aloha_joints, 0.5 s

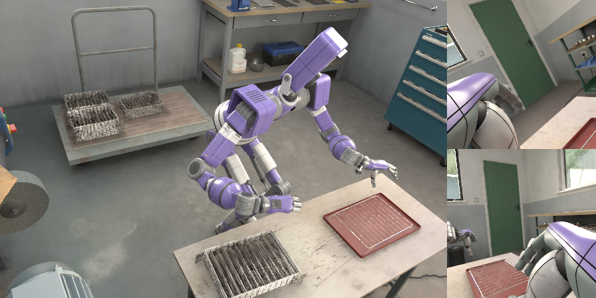R joints 28 41 18 111 114 -70 -26, 429 -216 755, -7 79 -61, 78 43 45, 36, tips 15 21 124, 21 72 126, 4 72 125, -12 73 122. L joints 50 37 -28 120 -30 -94 81, 551 327 694, 43 34 -84, -49 -70 -53, 86, tips 15 4 124, 21 -97 125, 4 -98 125, -12 -98 121. Torso joints 217. Base. Camera 965 -1112 1738, -58 54 -60, 62 78 10
[0.871, 0.639, -0.490, 2.088, -0.529, -1.648, 1.418, 0.90, 0.015, 0.004, 0.124, 0.021, -0.097, 0.125, 0.004, -0.098, 0.125, -0.012, -0.098, 0.121, 0.485, 0.724, 0.315, 1.938, 1.996, -1.213, -0.446, 0.38, 0.015, 0.021, 0.124, 0.021, 0.072, 0.126, 0.004, 0.072, 0.125, -0.012, 0.073, 0.122, 0.217, 0.000, 0.000, 0.000]

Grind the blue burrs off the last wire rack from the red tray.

[1.125, 0.256, -0.437, 1.682, -0.425, -1.864, 1.512, 0.90, 0.015, 0.004, 0.124, 0.021, -0.097, 0.125, 0.004, -0.098, 0.125, -0.012, -0.097, 0.121, 0.484, 0.724, 0.316, 1.938, 1.996, -1.213, -0.446, 0.38, 0.014, 0.021, 0.124, 0.021, 0.072, 0.126, 0.004, 0.072, 0.125, -0.012, 0.073, 0.122, 0.217, 0.000, 0.000, 0.000]
